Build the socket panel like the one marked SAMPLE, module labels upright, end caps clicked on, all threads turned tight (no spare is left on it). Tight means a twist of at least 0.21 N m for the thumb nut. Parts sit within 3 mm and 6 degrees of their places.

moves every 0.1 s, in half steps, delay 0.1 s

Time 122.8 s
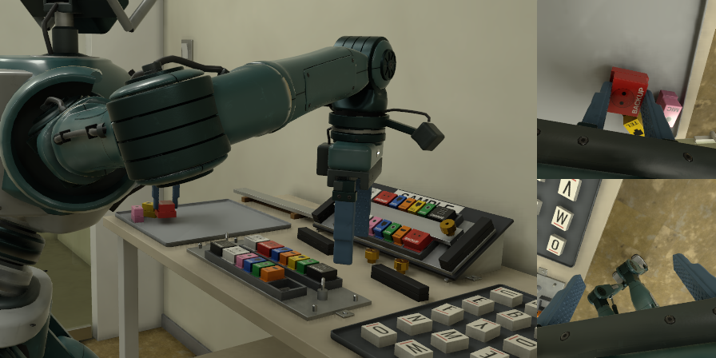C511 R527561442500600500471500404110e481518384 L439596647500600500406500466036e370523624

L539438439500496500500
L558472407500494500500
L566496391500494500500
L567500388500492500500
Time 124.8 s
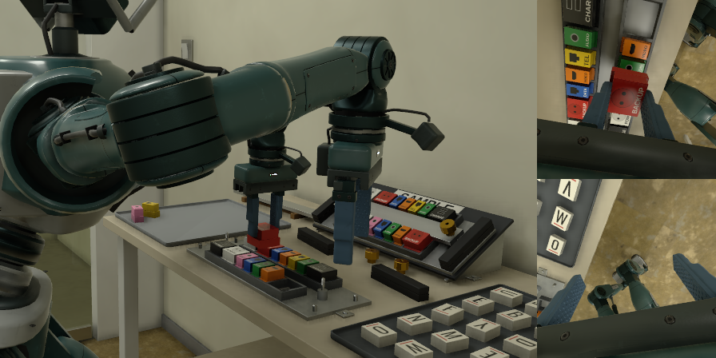C511 R527561442500600499471499404110e481518384 L503586540500600501416500446036e476543605

L538526437
L521538467
L507530492
hold
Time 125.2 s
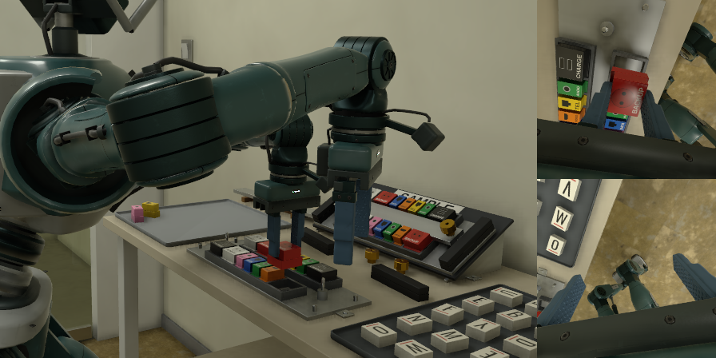C511 R527561442500600500471500404110e481518384 L510592528500600501417500444036e481546597

hold
L500500500
L500504500
L500518500
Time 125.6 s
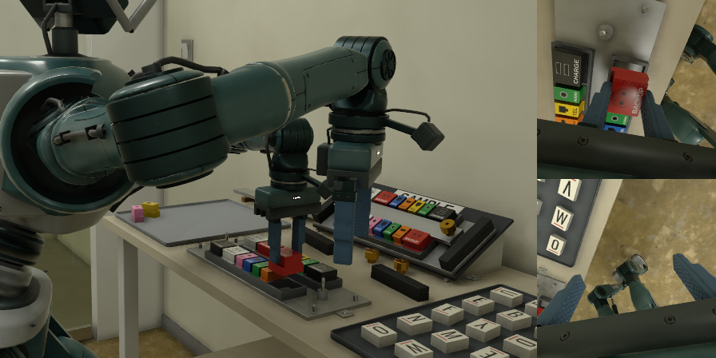C511 R527561442500600500471500404110e481518384 L510592528500600500417500444036e481546597

L500534500501502502500
L500540500
L500536500
L500530500
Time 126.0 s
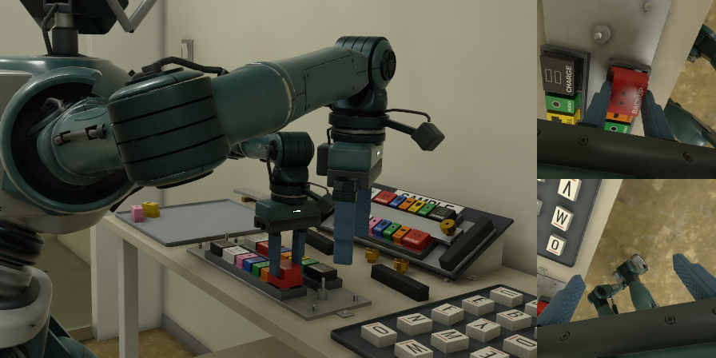C511 R527561442500600500471500404110e481518384 L510599528499600501417500444036e480549596

L500526500
L500516500
L500506500
hold
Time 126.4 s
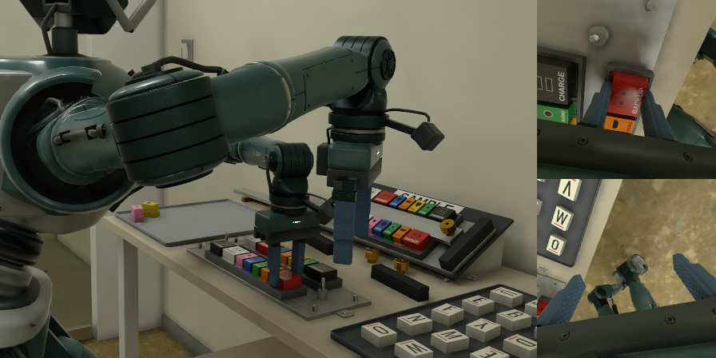C511 R527561442500600500471500404110e481518384 L510603528499600500417500444036e480551596

hold
L500504500500500500511
hold
hold
hold
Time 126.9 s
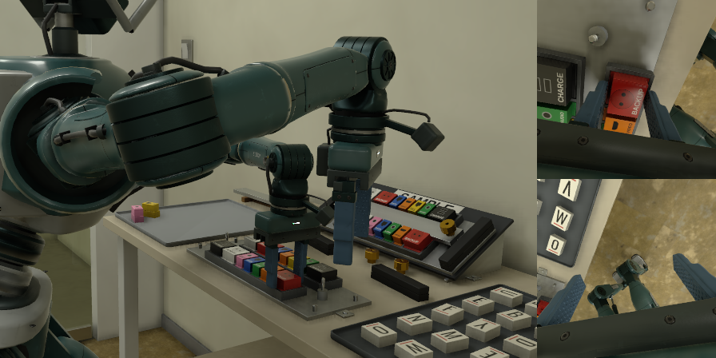C511 R527561442500600500471500404110e481518384 L510603528499600500417499444047e480551596

L500484500
L500458500
L507438517
L515432547500502500500
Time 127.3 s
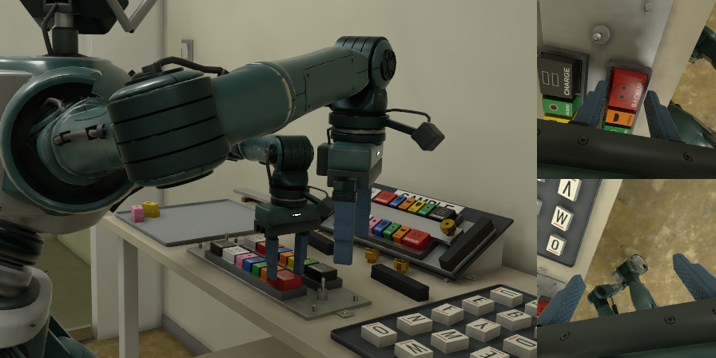C511 R527561442500600500471500404110e481518384 L511596529500600500417500445047e480547597

L526448582500504500497
L532474608500506500500
L536494623501506502500
L538500626501506502500
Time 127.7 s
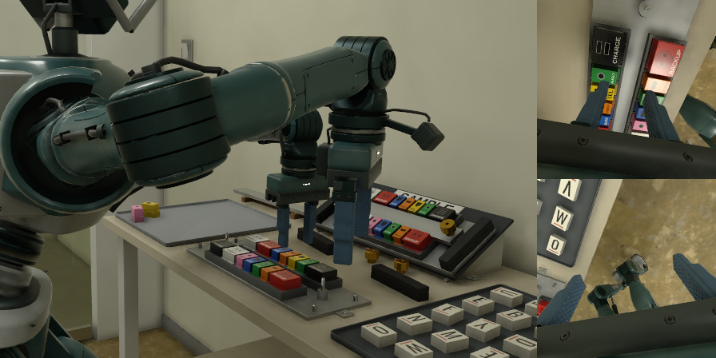C511 R527561442500600500471500404110e481518384 L517589550500600500415500448044e473543610

L539502625500506500500
L540502627500506500500
L538500626500508500497
L538500626500508500500
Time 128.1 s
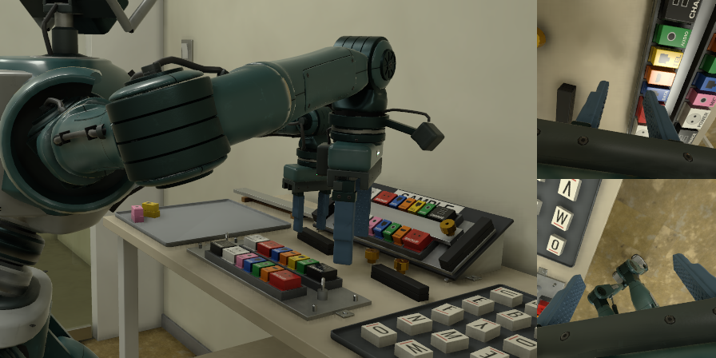C511 R527561442500600500471500404110e481518384 L525589576499600500412499452041e464541619

L537504622500506500500
L537508617502506499500
L528518593502506499500
L516532556
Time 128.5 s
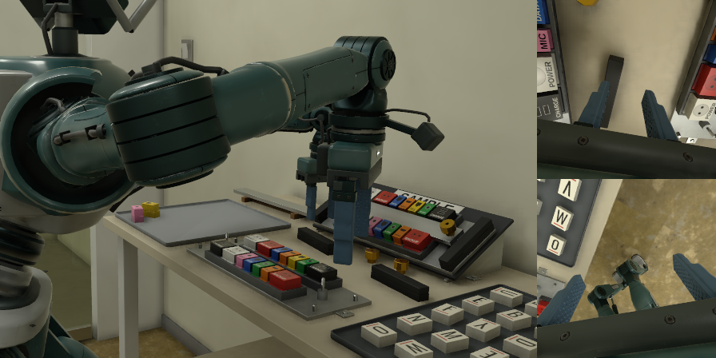C511 R527561442500600500471500404110e481518384 L532590599500600500410500455041e461540622

L507536524
hold
hold
hold
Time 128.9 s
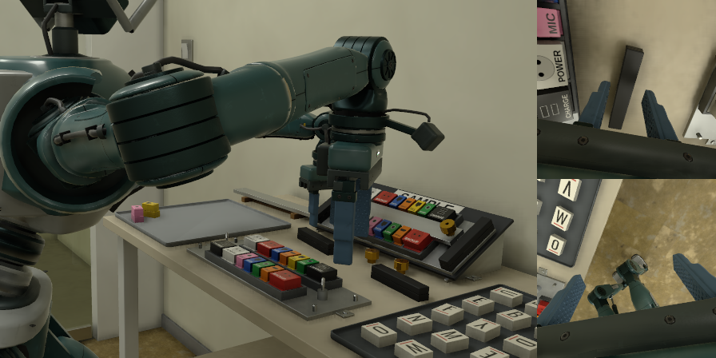C511 R527561442500600500471500404110e481518384 L533595602500600500410500456041e461542622

hold
hold
L498518501
L498536501500502500500
L497546502
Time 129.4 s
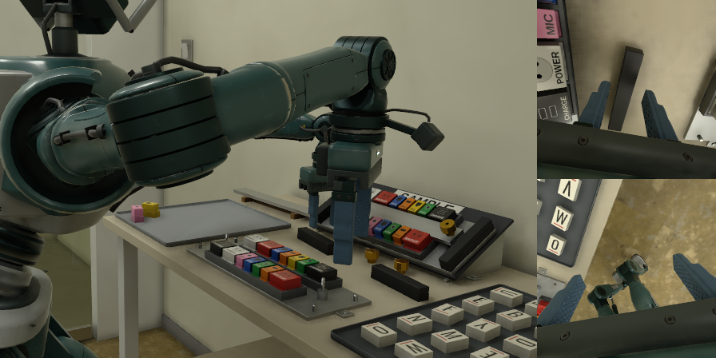C511 R527561442500600500471500404110e481518384 L532599603500600500410500456041e460543622

L498540501
L498538501
L500532500
L500520500
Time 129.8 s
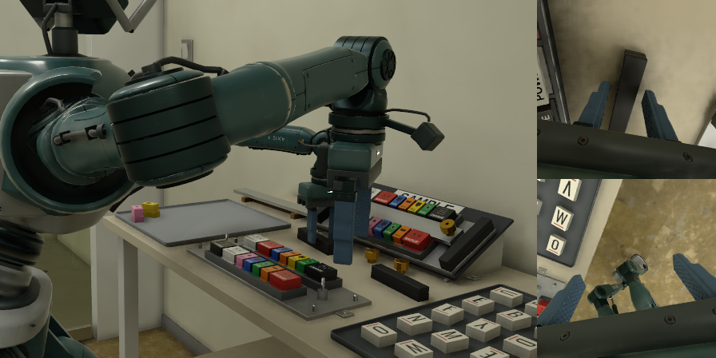C511 R527561442500600500471500404110e481518384 L532606603500600500410500457041e460547621

hold
hold
L500500500500500500472
hold
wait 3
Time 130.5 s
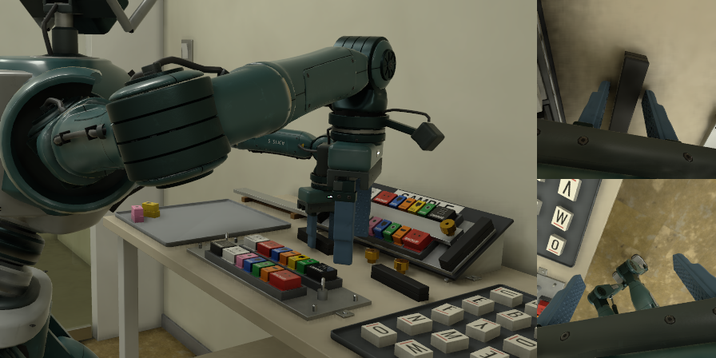C511 R527561442500600500471500404110e481518384 L532607603500600500410500457037e460547621

hold
hold
hold
hold
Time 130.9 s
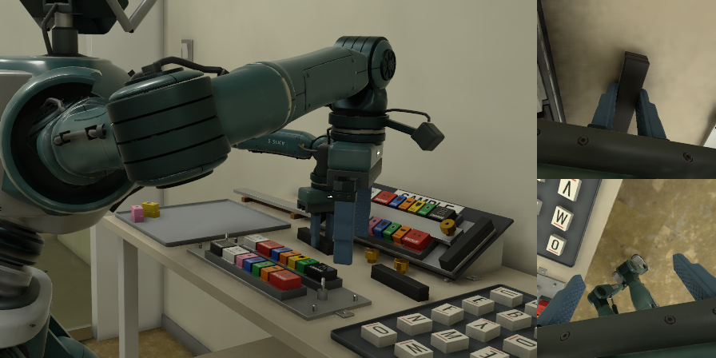C511 R527561442500600500471500404110e481518384 L532607603500600500410500457023e460547621

hold
L500470500
L500438500
L500408500
L495396503
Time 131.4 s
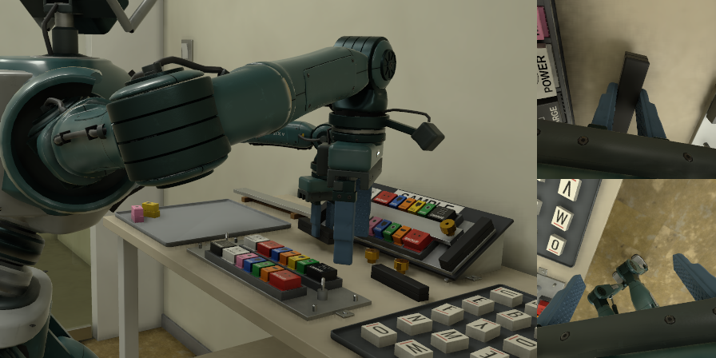C511 R527561442500600500471500404110e481518384 L532597603500600501410500457023e460543622

L474392508
L447398516
L417418524
L393436531498500501500
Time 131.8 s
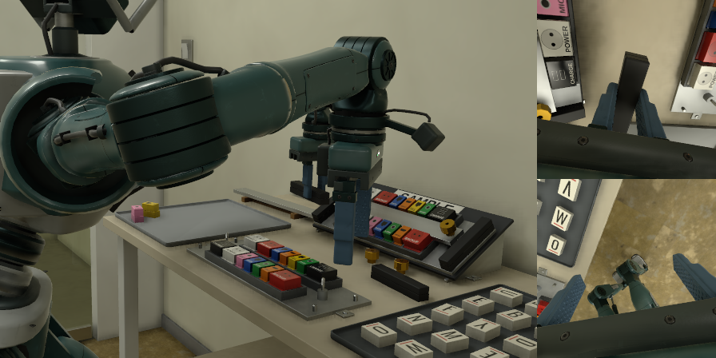C511 R527561442500600500471500404110e481518384 L522576606500600501410501457023e452535628

L381448534
L379450535
L379450535
L378450533
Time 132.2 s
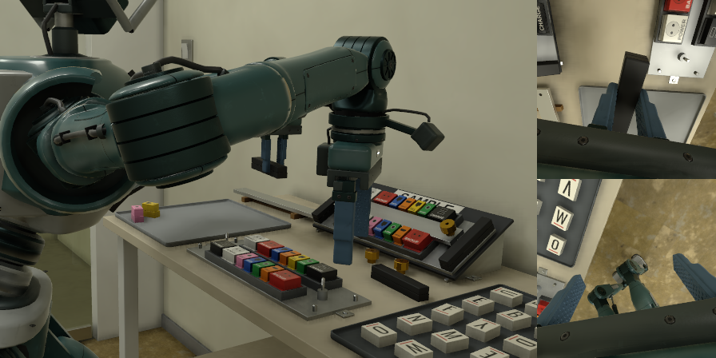C511 R527561442500600500471500404110e481518384 L498565612501600500410501457023e430532637

L378452533
L387456532
L409464527
L437474518
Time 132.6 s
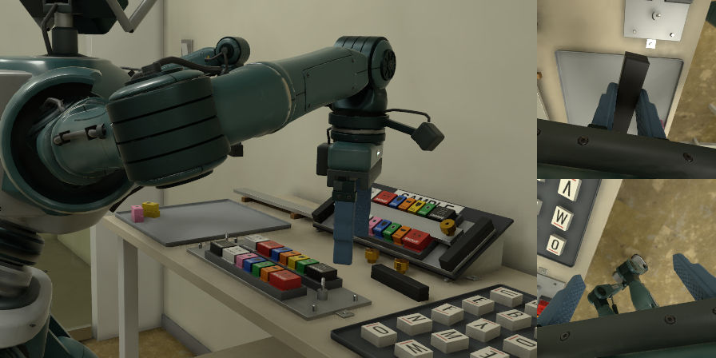C511 R527561442500600500471500404110e481518384 L475556619501600500410501457023e408530638

L467486510
hold
hold
hold
B500501505
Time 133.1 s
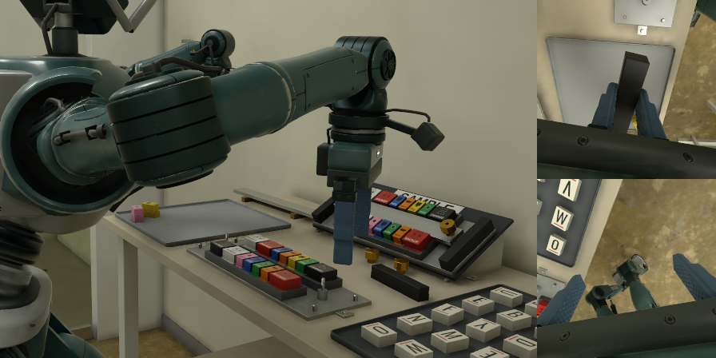C511 R527561442500600500471500404110e481518384 L471555620500600500410500457023e404530638

B500505518
B501510536
L499502503 B501515553
B501518562
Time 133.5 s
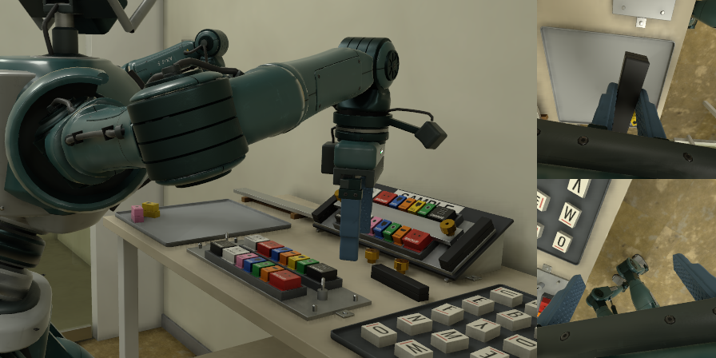C511 R530561452500600500478500402110e491518394 L462555626500600500413500451023e392530640

B500519563
B500516556
B500512542
B501506523
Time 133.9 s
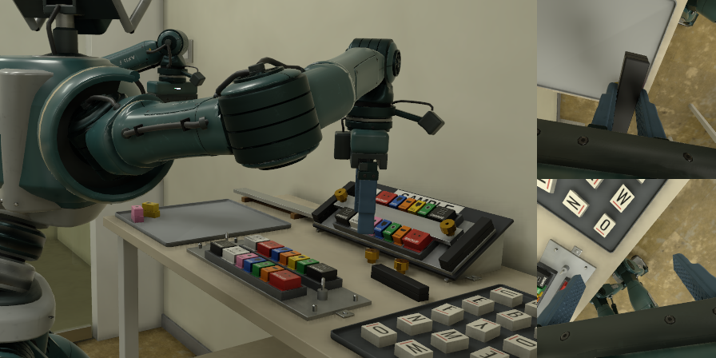C511 R535561480500600499495499400110e505518414 L438555639500600500423500437023e368530640

hold
hold
hold
hold
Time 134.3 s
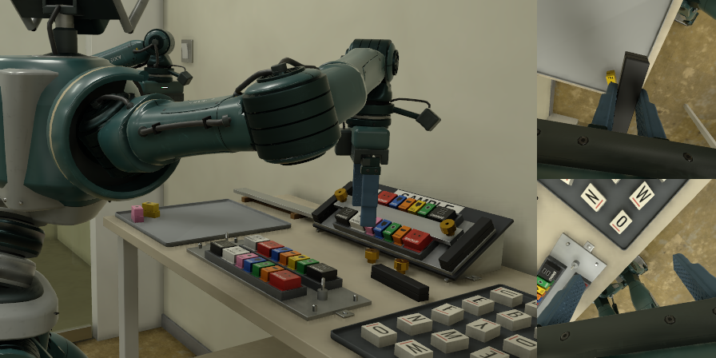C511 R536561483500600499497499400110e506518415 L435555640500600500424500435023e367530640

hold
hold
E497500
E481500
E452500
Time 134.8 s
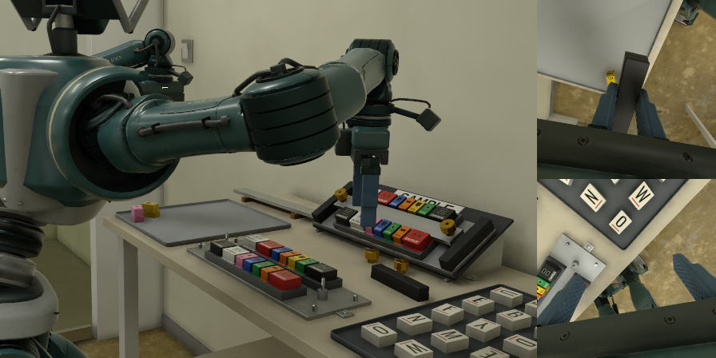C511 R536561483500600500497500400110e506518415 L435555640500600500424500435023e367530640

E418500
E386500
E365500
E355500
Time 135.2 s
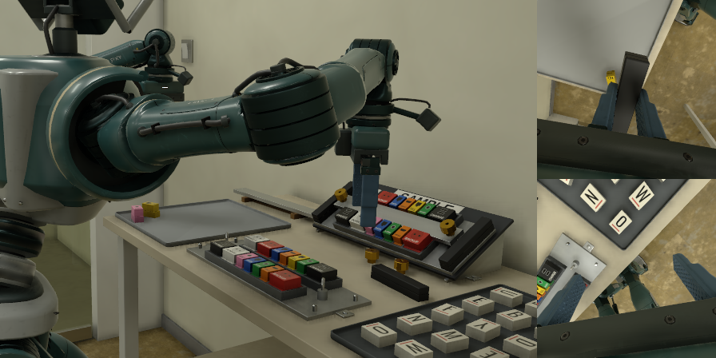C511 R536561483500600500497500400110e506518415 L435555640500600500424500435023e367530640

E361500
E380500
E411500
hold
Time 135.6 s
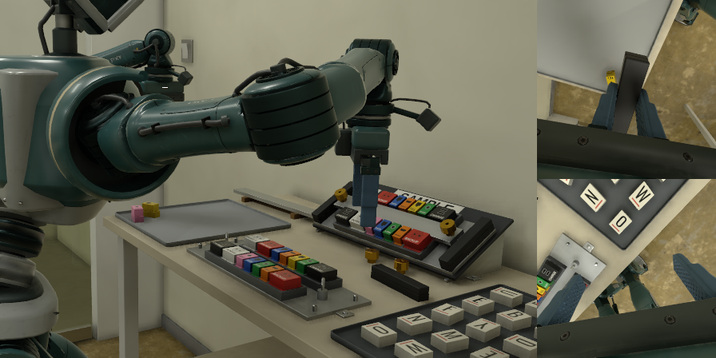C511 R536561483500600500497500400110e506518415 L435555640500600500424500435023e367530640

hold
hold
hold
hold
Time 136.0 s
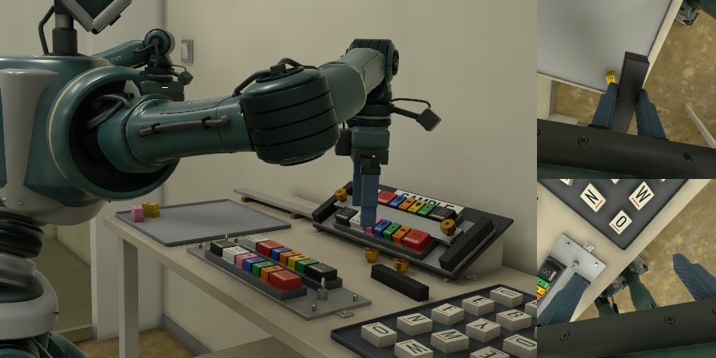C511 R536561483500600500497500400110e506518415 L435555640500600500424500435023e367530640

hold
hold
R511510520500510500494
R523520542500522500481
R537534567500536500500
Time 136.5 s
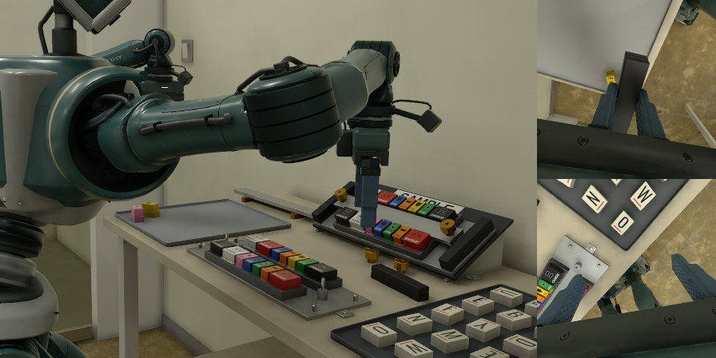C511 R538563487500600499490499401098e509516418 L435555640500600500424500435023e367530640

R547542584500546500480
R553548597500552500500
R558550602502554501483e552482602
R558552602502556499500
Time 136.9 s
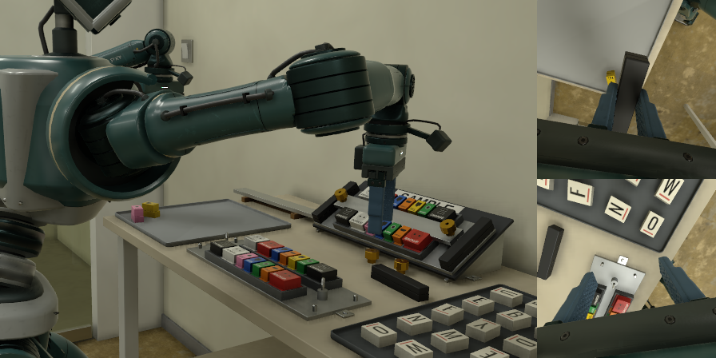C511 R548572506499600499456499410069e520512437 L435555640500600500424500435023e367530640

R558552602502556499483
R558552602500556500500
R556552601500554500485
R550552594501550498500
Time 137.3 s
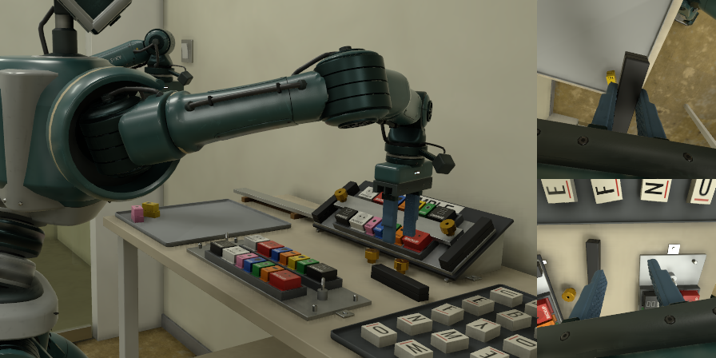C511 R560583526499600499425498434043e527515461 L435555640500600500424500435023e367530640

R543552581502544499497
R531550553502530499500
R518546526502514499500
R507528506501504498500
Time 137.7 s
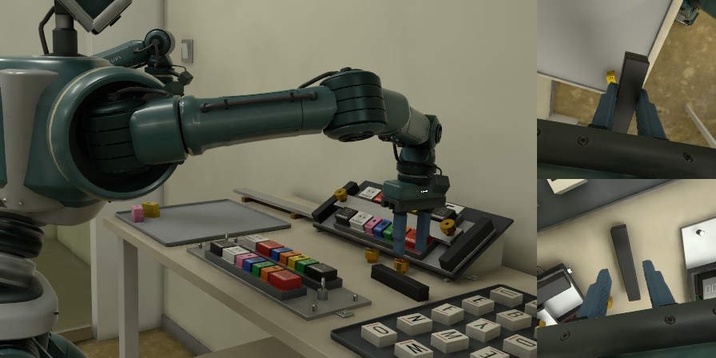C511 R566594538499600500412499452040e529521476 L435555640500600500424500435023e367530640

R502510501
hold
R500500500
R500504500
